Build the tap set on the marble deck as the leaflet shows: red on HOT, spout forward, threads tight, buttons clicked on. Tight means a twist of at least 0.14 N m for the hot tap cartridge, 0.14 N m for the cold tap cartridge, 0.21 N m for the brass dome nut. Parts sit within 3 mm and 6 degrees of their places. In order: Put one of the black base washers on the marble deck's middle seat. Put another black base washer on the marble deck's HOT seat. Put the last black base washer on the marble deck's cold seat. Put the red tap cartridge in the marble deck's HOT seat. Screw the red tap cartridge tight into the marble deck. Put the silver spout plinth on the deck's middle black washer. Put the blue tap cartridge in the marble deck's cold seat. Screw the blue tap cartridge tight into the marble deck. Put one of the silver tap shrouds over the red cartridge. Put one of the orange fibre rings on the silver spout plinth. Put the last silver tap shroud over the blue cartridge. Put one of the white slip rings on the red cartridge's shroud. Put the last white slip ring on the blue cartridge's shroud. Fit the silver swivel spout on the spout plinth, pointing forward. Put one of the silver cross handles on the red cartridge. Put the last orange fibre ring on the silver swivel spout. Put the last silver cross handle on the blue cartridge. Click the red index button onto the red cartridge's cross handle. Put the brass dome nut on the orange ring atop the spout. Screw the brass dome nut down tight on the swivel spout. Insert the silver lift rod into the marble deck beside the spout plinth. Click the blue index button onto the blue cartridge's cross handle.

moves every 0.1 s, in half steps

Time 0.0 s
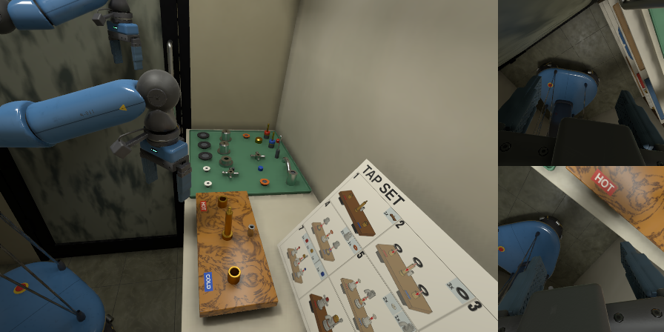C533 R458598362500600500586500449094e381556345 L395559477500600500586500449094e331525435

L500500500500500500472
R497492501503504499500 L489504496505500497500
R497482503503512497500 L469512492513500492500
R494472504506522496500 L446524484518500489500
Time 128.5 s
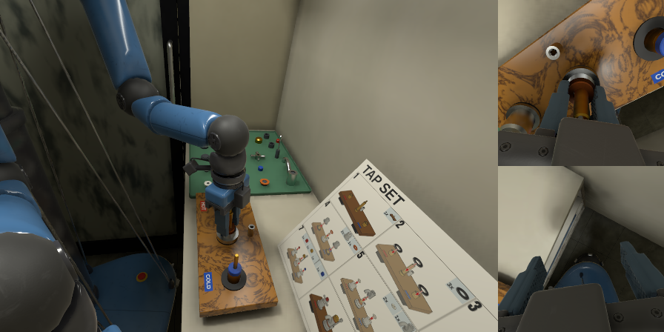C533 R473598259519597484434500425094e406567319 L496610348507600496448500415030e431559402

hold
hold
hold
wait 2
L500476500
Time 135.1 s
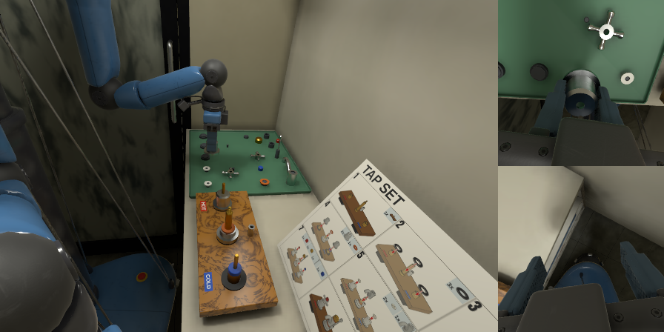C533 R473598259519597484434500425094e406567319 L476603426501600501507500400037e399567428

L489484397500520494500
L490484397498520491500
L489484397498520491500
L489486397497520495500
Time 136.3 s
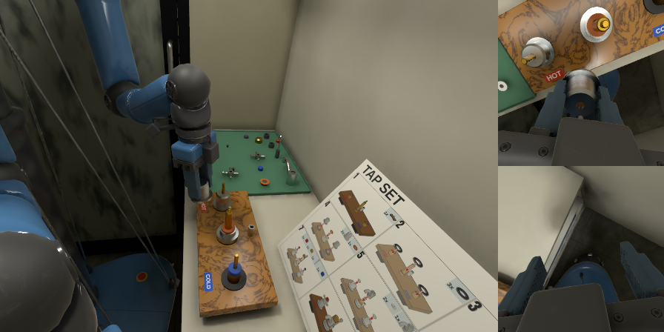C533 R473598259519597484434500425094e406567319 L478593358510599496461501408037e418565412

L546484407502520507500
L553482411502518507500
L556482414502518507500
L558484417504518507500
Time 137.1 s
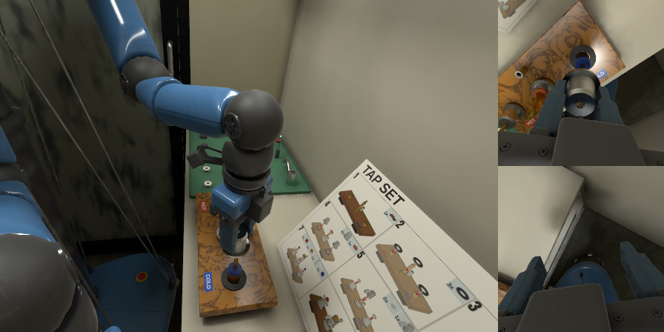C533 R474598259519597484434500425094e406567319 L500591322499600501438500421037e446541380

L507522492
hold
hold
hold
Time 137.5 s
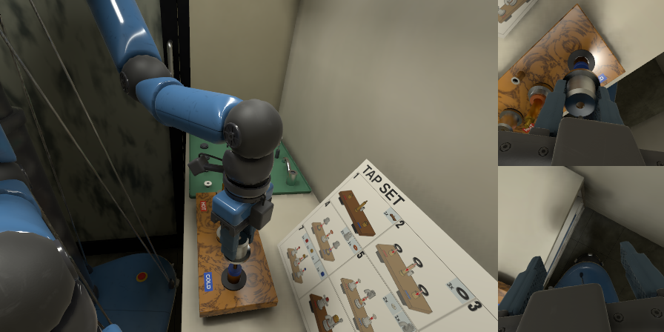C533 R473597259519597484434500425094e406567319 L501592322500600500438500421037e446540380

L502518499
L502538499
L500544500
L500540500
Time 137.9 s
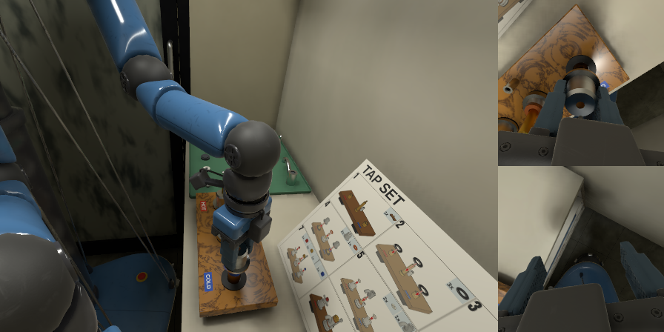C533 R473598259519597484434500425094e406567319 L501601321500600500438500421037e446540380

L500532500
L500522500
L500520500
L498526499
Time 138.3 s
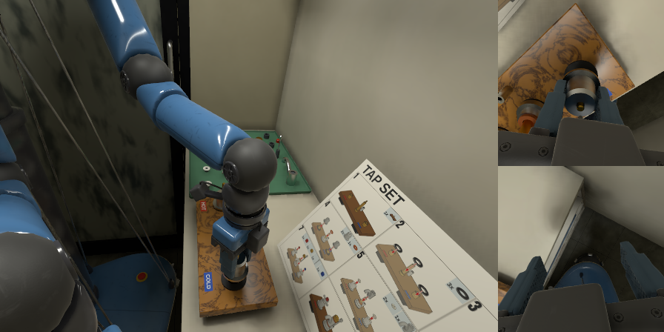C533 R473598259519597484434500425094e406567319 L501607321500600500438500421037e447539379

L500532500
L500532500500500500513
L499520502
hold
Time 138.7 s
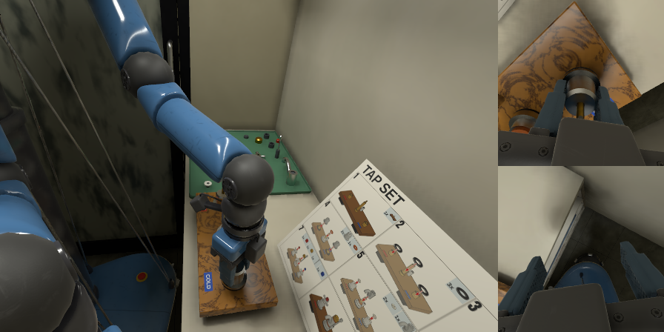C533 R473598259519597484434500425094e406567319 L501613321500600500438500421037e448538379

hold
hold
hold
hold
hold
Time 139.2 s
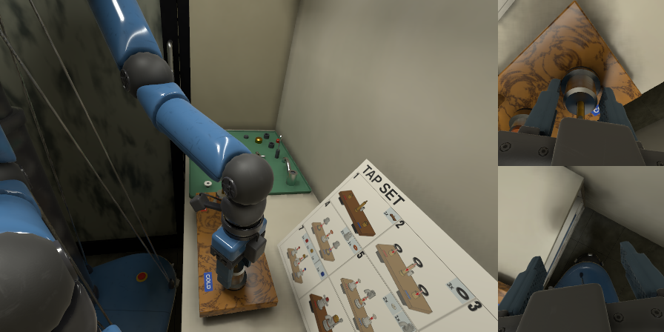C533 R473598259519597484434500425094e406567319 L501612321500600500438500421050e447538379

L500476500
L496452501
L478450512501498498500
L456462531501496498488
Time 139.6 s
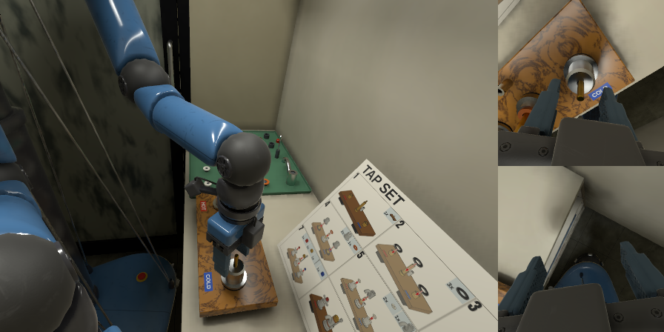C533 R473598259519597484434500425094e406567319 L498604323501600500439500421050e444542381

L432482547498492499500
L418502559498490499500
L417512570500490500500
L424514576500488500500
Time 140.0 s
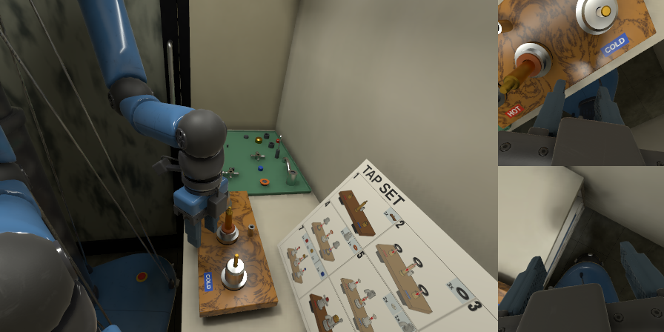C533 R473598259519597484434500425094e406567319 L483603335502600499444500417038e430557395

L434514583500486500500
L445514590500486500500
L457514598501486498500
L468516603501488498500
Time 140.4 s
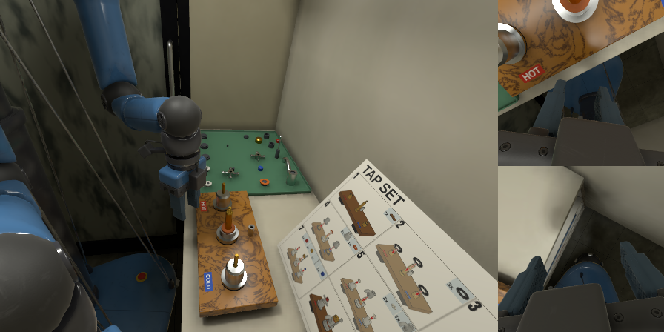C533 R473598259519597484434501425094e406567319 L470606357503600498454500411038e416565413

L482514605501488498500
L494514605501486498500
L503514605500486500500
L507514606500488500500
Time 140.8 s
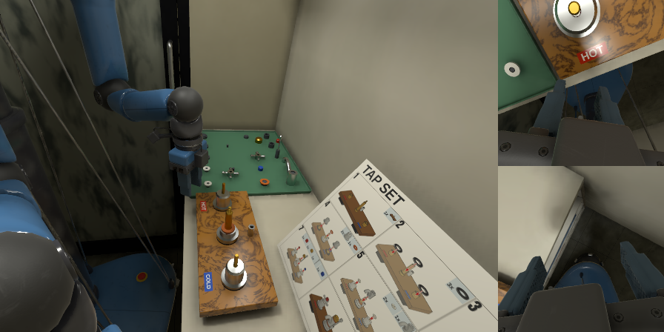C533 R473598259519597484434500425094e406567319 L469609381504600497463499407038e404567426

L508514607501488498500
L508512607501486496500
L509512605501486496500
L509512605501488498500
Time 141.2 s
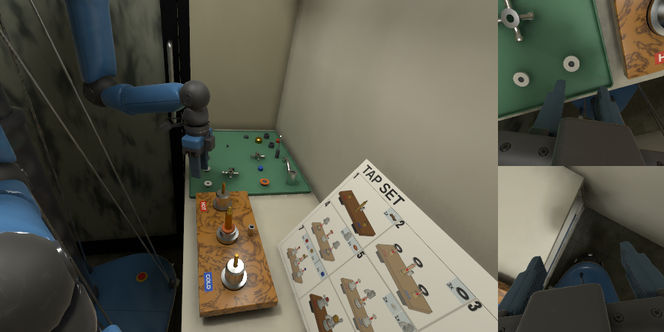C533 R473598259519597484434500425094e406567319 L470612401506600497472499404038e393567431

L510514603501488498500
L509514598502488499500
L507518575502492499500
L503524547502494499500
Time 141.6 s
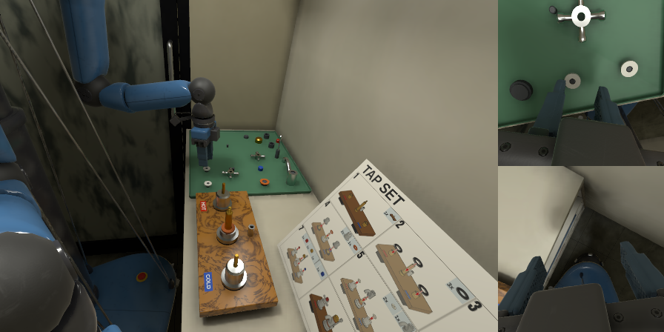C533 R473598259519597484434500425094e406567319 L472616423507600498480499402038e388566428

L502516523
L502504507
hold
hold
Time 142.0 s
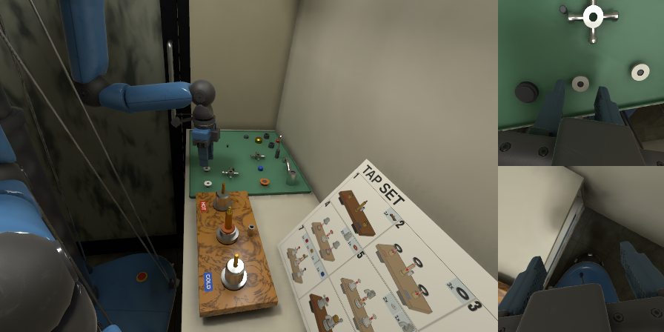C533 R473598259519597484434500425094e406567319 L472617424508600499481500402038e388566428

L500516500500502500500
L500532500
L498534499
L498528499501500498477
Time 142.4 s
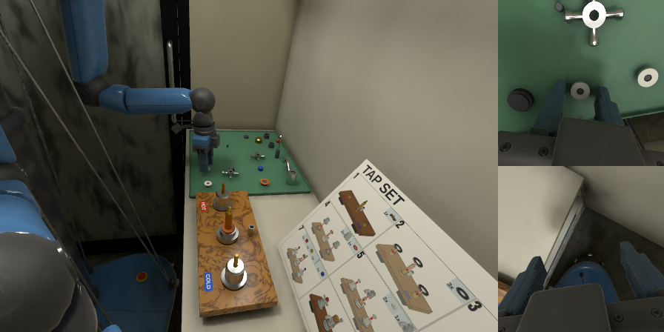C533 R473598259519597484434500425094e406567319 L472623424507600499480500402038e388566428

L500516500
L500504500500498500500
hold
hold
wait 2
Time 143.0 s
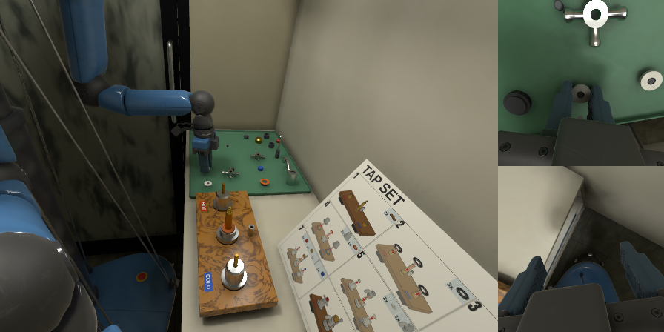C533 R473598259519597484434500425094e406567319 L472625424508600499481500402022e387566428

L500498500500500500490
L500494500
L501474498
L502454492500502500500
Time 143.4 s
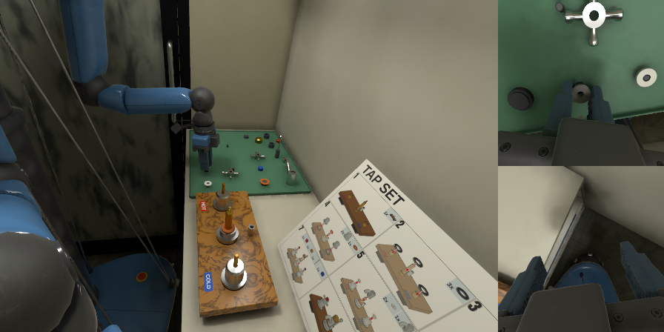C533 R473598259519597484434500425094e406567319 L472622424508600499481500402022e387566428

L510442472500506500500
L520440447500510500500
L525450428499514502500
L531460415498518501500
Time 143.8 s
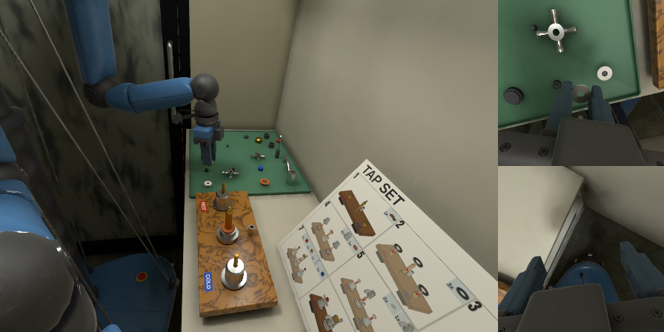C533 R473598259519597484434500425094e406567319 L477609411508600498472501404022e394567429

L535464410498518499500
L533466410500518500500
L532466411499518502500
L532466411498518501500
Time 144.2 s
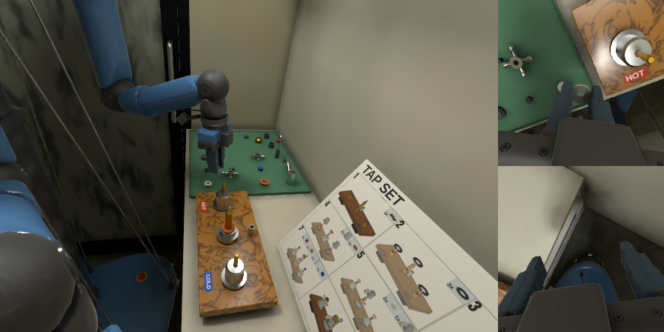C533 R473598259519597484434500425094e406567319 L483602394507600498461501408022e408567425

L532466413498518499500
L530470419500516500500
L522486438500512500500
L514500460498508499500
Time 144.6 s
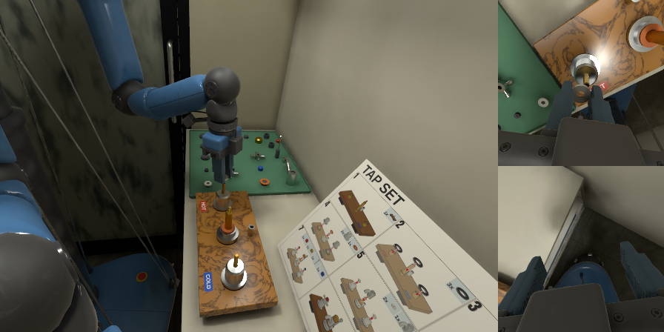C533 R473598259519597484434500425094e406567319 L490597375507600497450501414022e420565417

L505504483498504499500
hold
hold
hold
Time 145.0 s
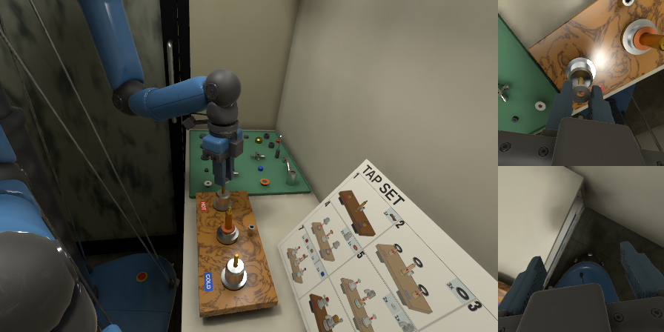C533 R473597259519597484434500425094e406567319 L490597374507600496449500414022e421565416

hold
hold
L500510500
L500520500
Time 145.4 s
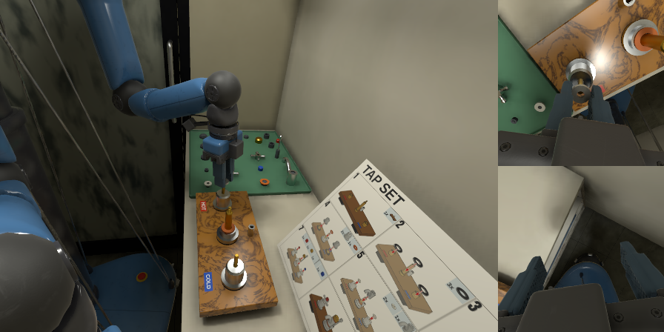C533 R473598259519597484434500425094e406567319 L490598374507600496449500414022e421565416

L499522502
L500524500
L500530500
L500532500500500500513
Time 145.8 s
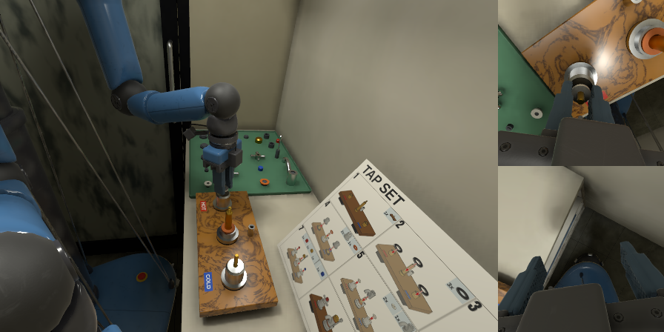C533 R473598259519597484434500425094e406567319 L490605374507600496449500414022e420565417

L500520500
hold
hold
hold
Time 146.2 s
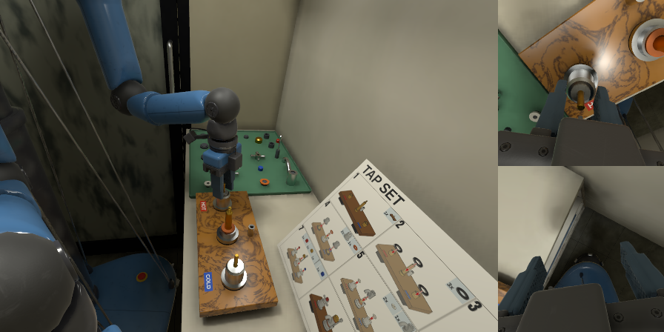C533 R473598259519597484434500425094e406567319 L490606374507600496449500414035e419565417

hold
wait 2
L498478501
L496458505
L490450520499498498500
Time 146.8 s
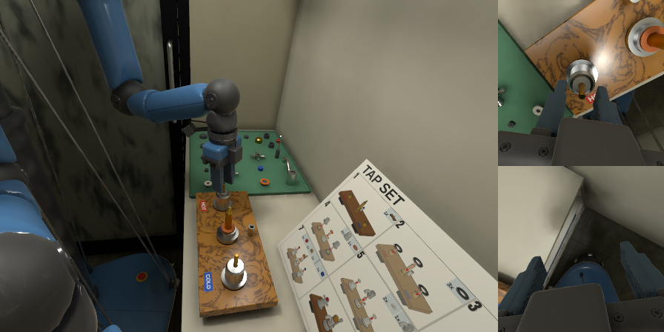C533 R473598259519597484434500425094e406567319 L490602375507600496449500414035e420565417

L481454542497498497503
L469478564498496499500
L461504578501494502500
L460520580503494505500
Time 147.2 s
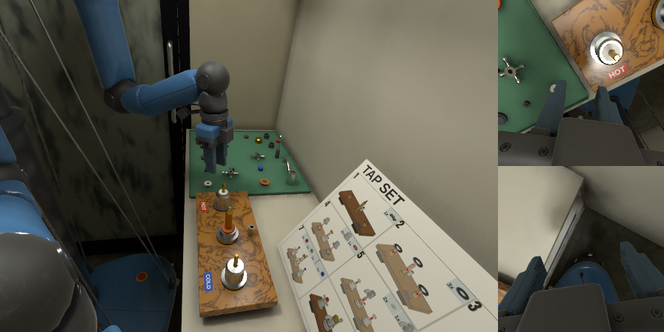C533 R473598259519597484434500425094e406567319 L484597388508600495451499413036e412567423

L463528577505494506500
L469540562508496509500
L477550543507496512500
L486556525
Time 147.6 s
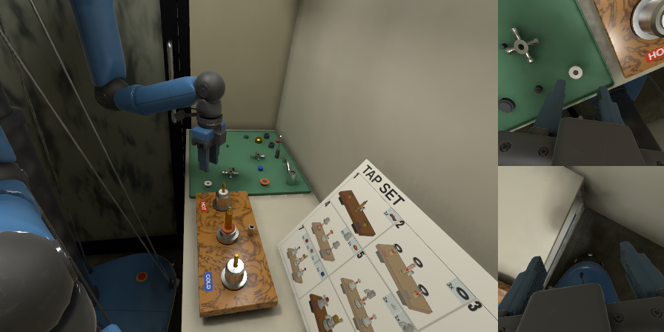C533 R473597259519597484434500425094e406567319 L477605401501600499455500411038e403567427

L492556512503500503500
L496550505502500501500
L499540502
L500522500
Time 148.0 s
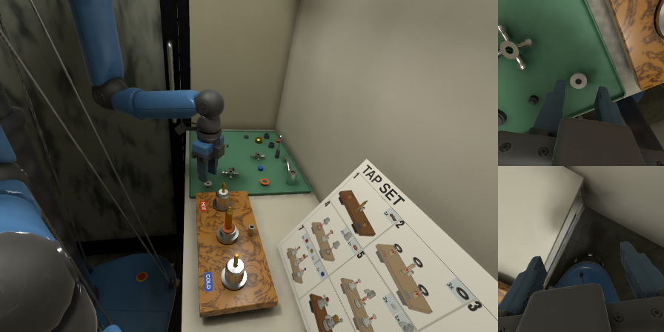C533 R473598259519597484434500425094e406567319 L476617403500600500455500411038e400567428

hold
hold
hold
L501516504500502500500
L502532507
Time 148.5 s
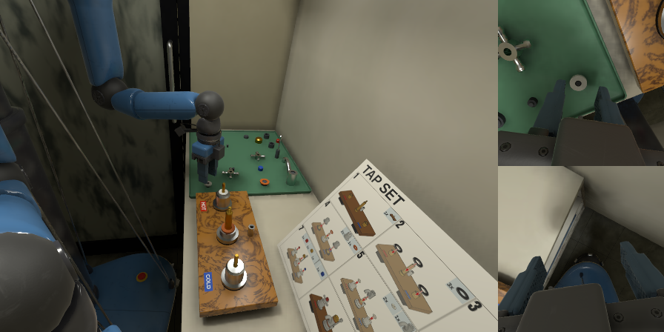C533 R473598259519597484434500425094e406567319 L476618403500600500455500411038e400567428

L501534504
L499528502500500500477
L500516500
L500504500500498500500
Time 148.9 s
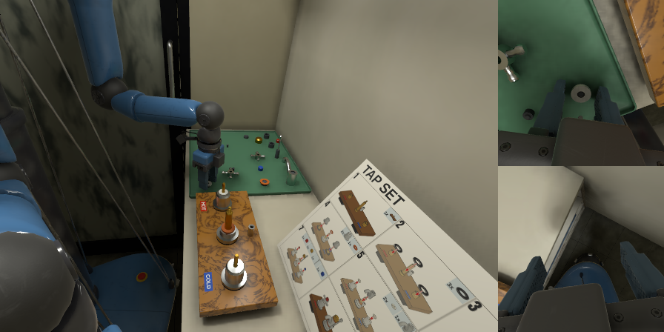C533 R473598259519597484434500425094e406567319 L476625404500600500454500411038e400567428

hold
hold
hold
hold
L500498500
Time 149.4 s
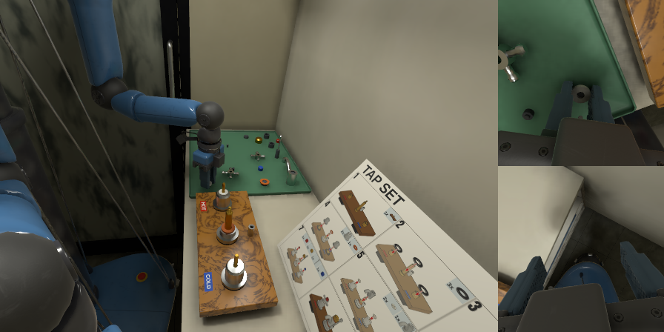C533 R473598259519597484434500425094e406567319 L476625404500600500455500411022e400567428

L500494500500500500490
L499474498
L499452489
L502442463500502500500
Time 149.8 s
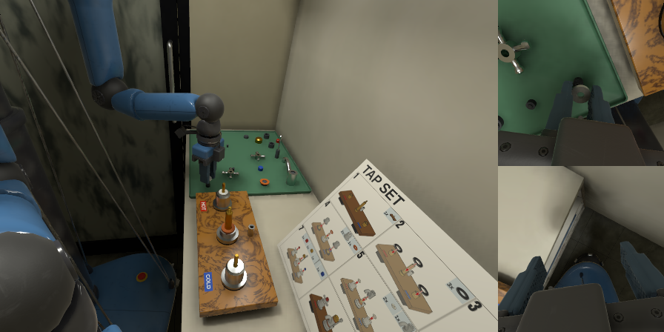C533 R473598259519597484434500425094e406567319 L476617402500600500455500411022e400567428

L504444437500506500500
L504456414500506500500
L505470404500506500500
L504474399499506502500
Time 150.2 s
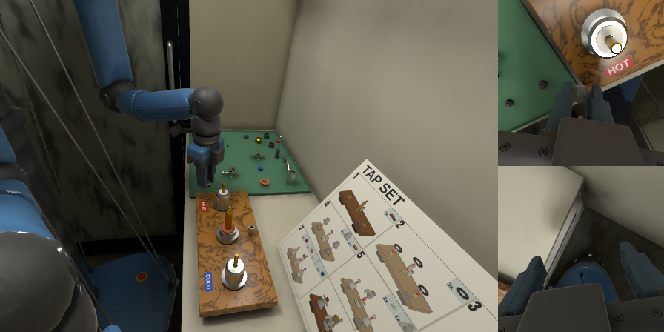C533 R473598259519597484434500425094e406567319 L477608383501600501451501413022e409567424

L504474399498506501500
L506474400498508499500
L510474401500508500500
L517472401500506500500
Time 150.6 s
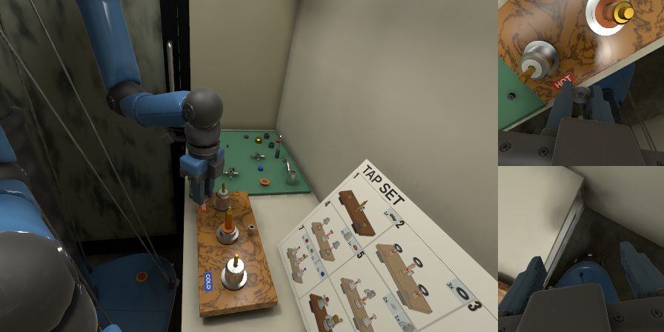C533 R473597259519597484434500425094e406567319 L479603360500600501446501416022e419565413

L522472402498506499500
L530474405498506501500
L538474407498506501500
L545472411498508499500
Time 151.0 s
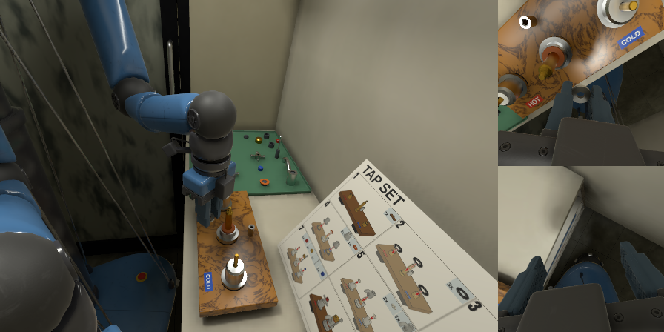C533 R473598259519597484434500425094e406567319 L486597339500600500442500418022e431557397

L554472416501508498500
L560476422500506500500
L561484432498504499500
L546508457498504499500
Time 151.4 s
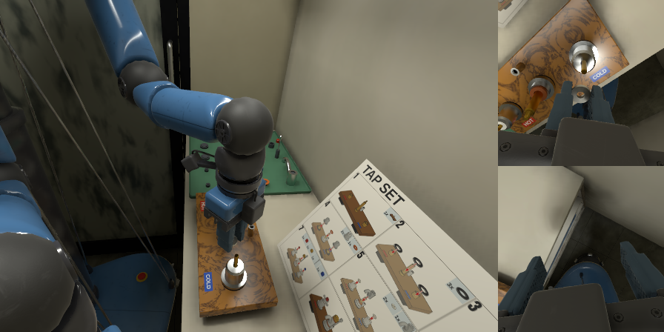C533 R473598259519597484434500425094e406567319 L499593323500600501439500421022e444543382

L525528480
L510524495
L501508502499500498500
hold
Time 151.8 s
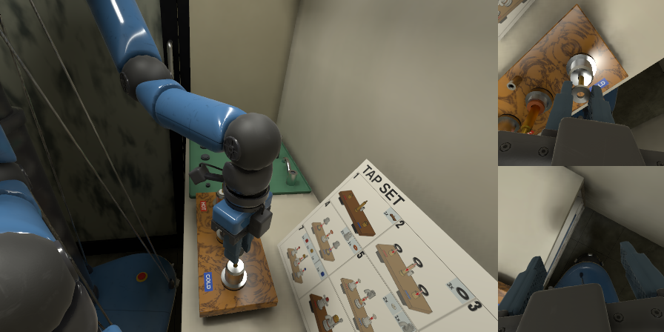C533 R473598259519597484434500425094e406567319 L501597321500600500438500422022e446540380

hold
hold
hold
hold
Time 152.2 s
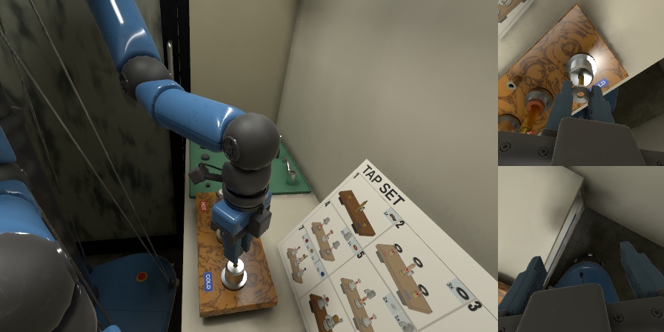C533 R473598259519597484434500425094e406567319 L501597322500600500438500422022e446541380

L500500500
L500500500
L500500500
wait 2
L500510500
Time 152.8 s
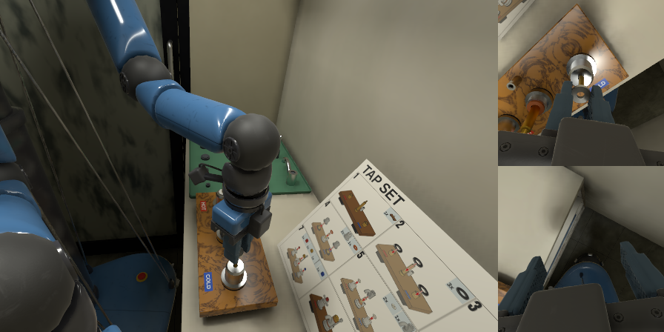C533 R473598259519597484434500425094e406567319 L501597322500600500438500422022e446540380

L500520500
L500522500
L500524500
L500530500
